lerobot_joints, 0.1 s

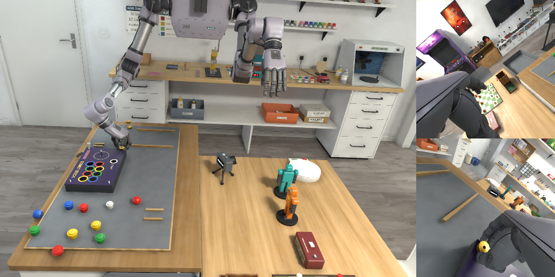R joints 10 21 69 57 -89 -104, 390 -345 951, 0 -1 -100, -6 100 -1, 17, tips 15 31 124, 22 64 125, 5 62 124, -12 42 58, -27 38 54. L joints 40 -3 105 -3 -108 -1, 590 256 1363, 0 0 -100, -100 0 0, 96, tips 15 12 123, 26 -105 124, 5 -106 125, -16 -106 122, -40 -102 103. Torso joints 747. Base. Camera 1650 3 1723, -87 5 -48, 1 100 7
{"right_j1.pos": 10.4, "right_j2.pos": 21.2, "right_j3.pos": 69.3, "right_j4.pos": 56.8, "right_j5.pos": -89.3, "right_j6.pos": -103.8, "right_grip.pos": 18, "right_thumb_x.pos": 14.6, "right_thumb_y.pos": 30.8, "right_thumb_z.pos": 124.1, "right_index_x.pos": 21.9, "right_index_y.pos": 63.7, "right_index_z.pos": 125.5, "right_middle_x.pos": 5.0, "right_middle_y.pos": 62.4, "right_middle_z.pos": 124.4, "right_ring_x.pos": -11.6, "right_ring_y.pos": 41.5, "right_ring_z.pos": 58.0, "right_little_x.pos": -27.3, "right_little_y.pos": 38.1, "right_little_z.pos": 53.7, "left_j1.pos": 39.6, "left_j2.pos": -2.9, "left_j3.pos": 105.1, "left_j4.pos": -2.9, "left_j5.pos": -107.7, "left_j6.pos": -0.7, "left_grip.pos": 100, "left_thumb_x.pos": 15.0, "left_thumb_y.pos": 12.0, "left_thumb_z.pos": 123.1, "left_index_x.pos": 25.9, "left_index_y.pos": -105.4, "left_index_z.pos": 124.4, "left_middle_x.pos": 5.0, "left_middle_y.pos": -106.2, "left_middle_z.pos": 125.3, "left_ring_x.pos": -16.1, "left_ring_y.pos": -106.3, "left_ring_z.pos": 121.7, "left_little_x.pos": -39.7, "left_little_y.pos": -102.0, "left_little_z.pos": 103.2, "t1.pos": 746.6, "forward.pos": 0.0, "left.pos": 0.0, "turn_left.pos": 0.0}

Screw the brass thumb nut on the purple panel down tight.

{"right_j1.pos": 0.1, "right_j2.pos": 24.2, "right_j3.pos": 80.6, "right_j4.pos": 61.4, "right_j5.pos": -71.7, "right_j6.pos": -79.5, "right_grip.pos": 3, "right_thumb_x.pos": 17.6, "right_thumb_y.pos": 43.8, "right_thumb_z.pos": 121.1, "right_index_x.pos": 20.9, "right_index_y.pos": 55.7, "right_index_z.pos": 123.5, "right_middle_x.pos": 5.0, "right_middle_y.pos": 58.4, "right_middle_z.pos": 123.4, "right_ring_x.pos": -11.6, "right_ring_y.pos": 42.5, "right_ring_z.pos": 56.0, "right_little_x.pos": -27.3, "right_little_y.pos": 39.1, "right_little_z.pos": 51.7, "left_j1.pos": 39.6, "left_j2.pos": -2.9, "left_j3.pos": 105.1, "left_j4.pos": -3.0, "left_j5.pos": -107.7, "left_j6.pos": -0.8, "left_grip.pos": 100, "left_thumb_x.pos": 15.0, "left_thumb_y.pos": 12.0, "left_thumb_z.pos": 123.1, "left_index_x.pos": 25.9, "left_index_y.pos": -105.4, "left_index_z.pos": 124.4, "left_middle_x.pos": 5.0, "left_middle_y.pos": -106.2, "left_middle_z.pos": 125.3, "left_ring_x.pos": -16.1, "left_ring_y.pos": -106.3, "left_ring_z.pos": 121.7, "left_little_x.pos": -39.7, "left_little_y.pos": -102.0, "left_little_z.pos": 103.2, "t1.pos": 746.6, "forward.pos": 0.1, "left.pos": -0.1, "turn_left.pos": 0.0}
